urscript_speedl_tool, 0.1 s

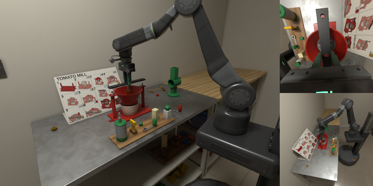R -86 262 862, 0 100 0, -61 0 79, 30. Base. Camera 475, -2 36 93, 100 4 0

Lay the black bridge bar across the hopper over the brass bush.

speedl(in_tool([-0.001, 0.000, 0.016, 0.00, 0.00, 0.00]), a=5)
rq_move(252)
set_base([0.000, 0.000, 0.00])
